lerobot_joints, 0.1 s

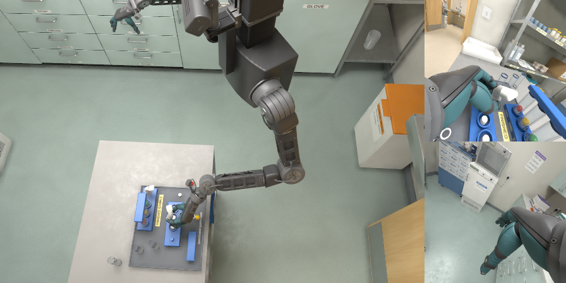R joints -40 50 60 135 50 -87 41, 348 -543 342, 6 1 -100, 80 -60 5, 96, tips 15 -12 123, 21 106 124, 4 106 125, -13 107 122. L joints -8 31 -16 107 -26 -45 130, 561 307 118, 76 -36 -55, -43 -90 0, 16, tips 15 -31 124, 25 -60 125, 6 -64 125, -10 -43 56. Torso joints 511. Camera 511 697 1570, -18 -38 -91, -88 48 -3
{"right_j1.pos": -40.1, "right_j2.pos": 49.8, "right_j3.pos": 60.1, "right_j4.pos": 134.5, "right_j5.pos": 49.8, "right_j6.pos": -87.3, "right_j7.pos": 40.6, "right_grip.pos": 100, "right_thumb_x.pos": 14.9, "right_thumb_y.pos": -12.0, "right_thumb_z.pos": 123.1, "right_index_x.pos": 21.1, "right_index_y.pos": 105.6, "right_index_z.pos": 124.2, "right_middle_x.pos": 3.9, "right_middle_y.pos": 106.3, "right_middle_z.pos": 125.3, "right_ring_x.pos": -12.5, "right_ring_y.pos": 106.7, "right_ring_z.pos": 121.6, "left_j1.pos": -7.9, "left_j2.pos": 30.7, "left_j3.pos": -15.8, "left_j4.pos": 107.4, "left_j5.pos": -25.5, "left_j6.pos": -45.0, "left_j7.pos": 129.9, "left_grip.pos": 17, "left_thumb_x.pos": 15.4, "left_thumb_y.pos": -30.9, "left_thumb_z.pos": 123.7, "left_index_x.pos": 24.5, "left_index_y.pos": -60.4, "left_index_z.pos": 125.2, "left_middle_x.pos": 6.4, "left_middle_y.pos": -63.9, "left_middle_z.pos": 124.8, "left_ring_x.pos": -10.4, "left_ring_y.pos": -42.6, "left_ring_z.pos": 55.8, "t1.pos": 511.2}

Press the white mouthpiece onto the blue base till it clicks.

{"right_j1.pos": -40.1, "right_j2.pos": 49.8, "right_j3.pos": 60.1, "right_j4.pos": 134.5, "right_j5.pos": 49.8, "right_j6.pos": -87.4, "right_j7.pos": 40.6, "right_grip.pos": 100, "right_thumb_x.pos": 14.9, "right_thumb_y.pos": -12.0, "right_thumb_z.pos": 123.1, "right_index_x.pos": 21.1, "right_index_y.pos": 105.6, "right_index_z.pos": 124.3, "right_middle_x.pos": 3.9, "right_middle_y.pos": 106.3, "right_middle_z.pos": 125.3, "right_ring_x.pos": -12.6, "right_ring_y.pos": 106.7, "right_ring_z.pos": 121.6, "left_j1.pos": -5.0, "left_j2.pos": 24.9, "left_j3.pos": -16.1, "left_j4.pos": 105.9, "left_j5.pos": -31.4, "left_j6.pos": -55.2, "left_j7.pos": 131.5, "left_grip.pos": 2, "left_thumb_x.pos": 18.1, "left_thumb_y.pos": -58.2, "left_thumb_z.pos": 112.8, "left_index_x.pos": 21.3, "left_index_y.pos": -45.1, "left_index_z.pos": 119.4, "left_middle_x.pos": 5.7, "left_middle_y.pos": -49.5, "left_middle_z.pos": 118.4, "left_ring_x.pos": -10.3, "left_ring_y.pos": -42.7, "left_ring_z.pos": 55.7, "t1.pos": 511.0}
